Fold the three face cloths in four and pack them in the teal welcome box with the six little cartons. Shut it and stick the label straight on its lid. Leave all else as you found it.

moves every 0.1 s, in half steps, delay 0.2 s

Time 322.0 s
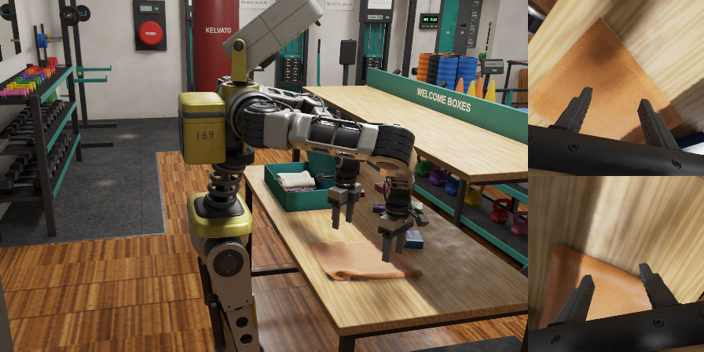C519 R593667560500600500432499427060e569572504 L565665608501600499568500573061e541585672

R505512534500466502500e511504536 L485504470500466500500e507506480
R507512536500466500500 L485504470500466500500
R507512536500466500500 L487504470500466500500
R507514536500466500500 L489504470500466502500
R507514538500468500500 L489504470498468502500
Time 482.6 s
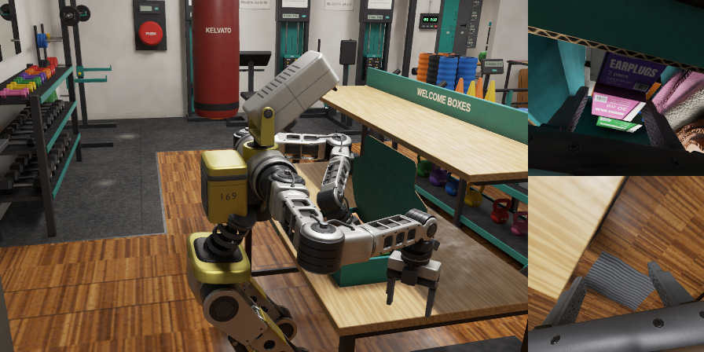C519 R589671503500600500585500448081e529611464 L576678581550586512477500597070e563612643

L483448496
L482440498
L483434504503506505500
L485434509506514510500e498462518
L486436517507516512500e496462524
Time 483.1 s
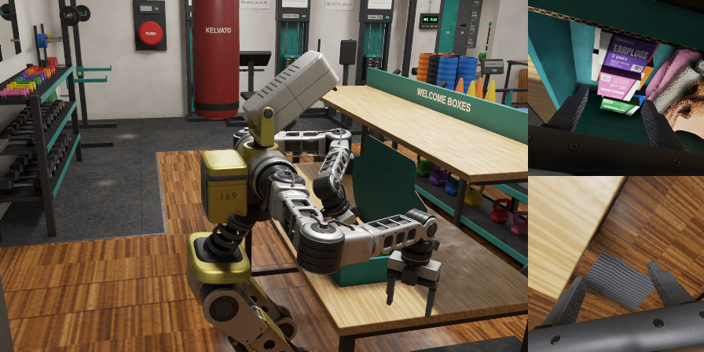C519 R589671503500600500585500448081e529611464 L572666580550586511478500598070e563608643

L488440522507516512500e493452529
L493452521505514512500e489444528
L496466517502508509500e490458524
L498482510501504504500e495484511
hold
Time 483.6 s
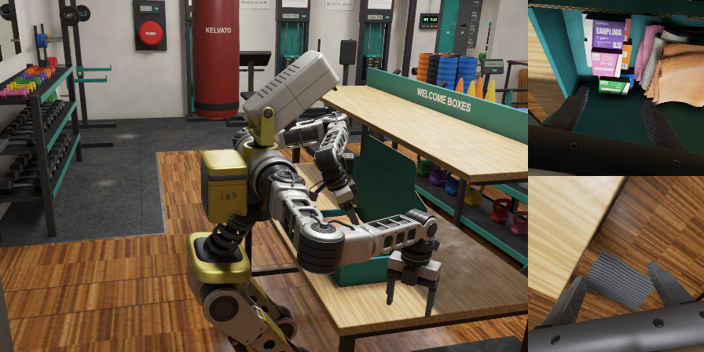C519 R589671503500600500585500448081e529611464 L569650585542590510492493599070e562596649

hold
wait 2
B499500500
B493500500
B480500500
B466500500
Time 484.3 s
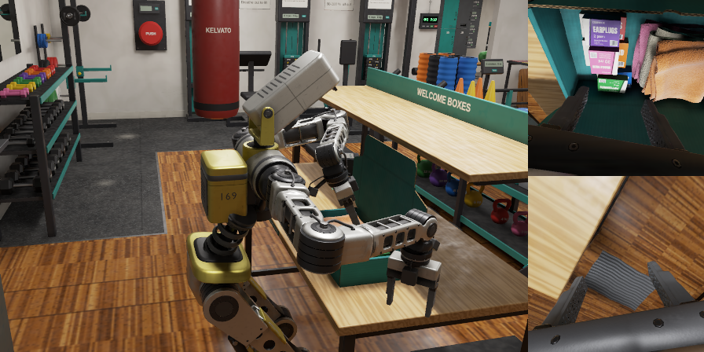C519 R589671503500600500585500448081e528611464 L569649586541591510493493599070e560594651

B454500500
B445500500
B439500500
B437500500
B440500500
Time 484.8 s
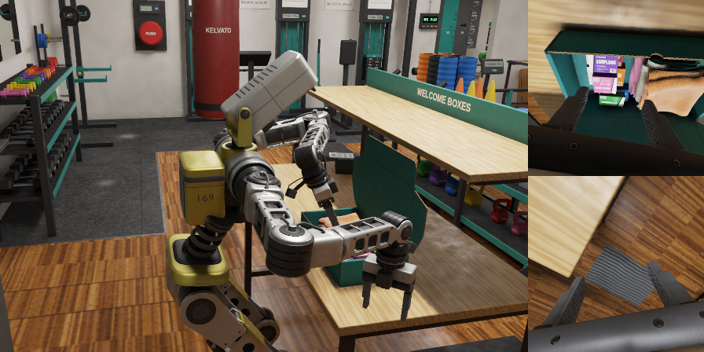C519 R571671499500600500585500448081e511611459 L551649581541591510493493599070e543594647

B446500500
B454500500
B465500500
B479500500
hold
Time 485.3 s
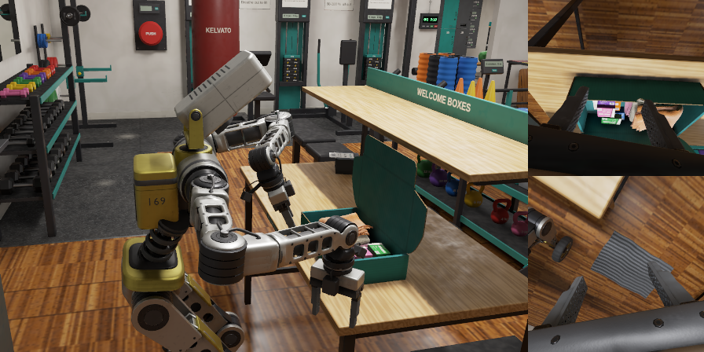C519 R541671491500600500585500448081e481611452 L521649574541591510493493599070e513594639

hold
L510494519502506499500 B500500500
L517484539507512498500
L525474558511518499500
L535472568513522497500
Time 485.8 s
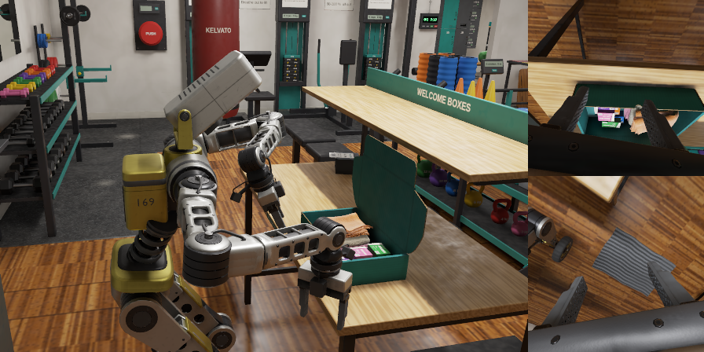C519 R536671490500600500585500448081e476611451 L517649574542590510494492600070e508594640

L538470573513522497500
L536470573513522497500
L536470571513522497500
L537472569513524497500
L537472569513524497500
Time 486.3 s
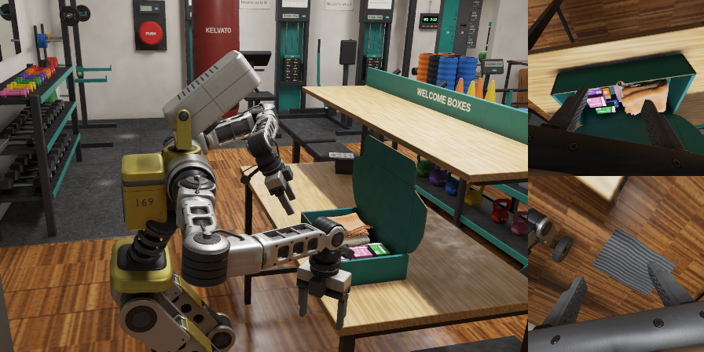C519 R535671490500600500585500448081e475611451 L525641592546588511513481597070e502590658

L537474569514524495500
L537474569514522495500
L537474567513522497500e458494552
L540474565513522497500
L538476565513524497500
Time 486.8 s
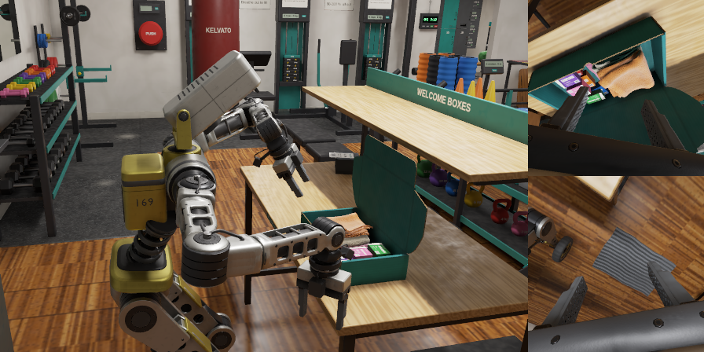C519 R535671490500600500585500448081e475611451 L534634610551585510533469589070e492590675

L538478565516524496500
L538476563516526496500
L539478561516526496500
L538478563516528496500
L539478561516528496500
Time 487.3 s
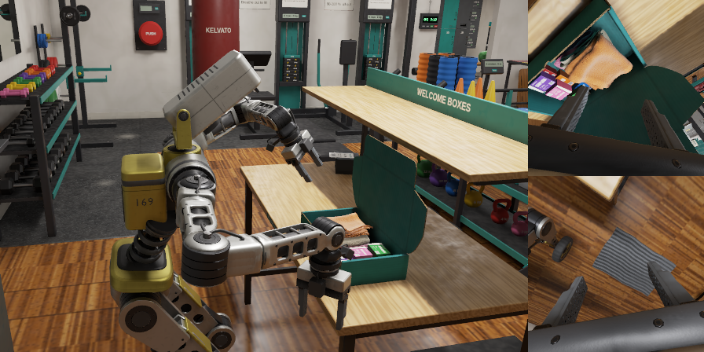C519 R535671490500600500585500448081e475610451 L545628627556582509550458576070e482591686

L539478559516528496500
L539480559517528496500
L539482559517528496500
L540482557516528496500
L540482555516528496500
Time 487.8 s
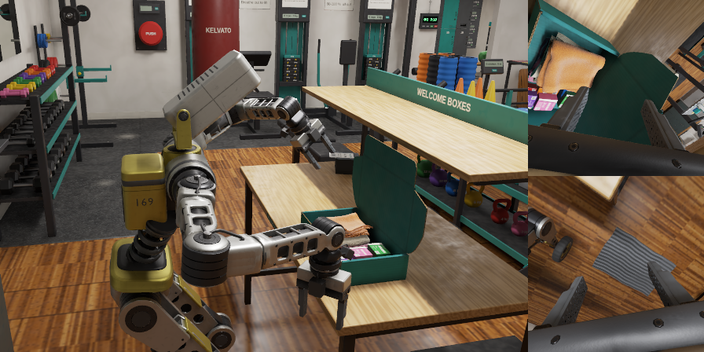C519 R535671490500600500585500448081e475610451 L555622644561579506565446554070e474593693

L540482555516530496500e490502506
L539482553516528496500e491498504
L531484543514522495500
L522490528509516496500
L511496515
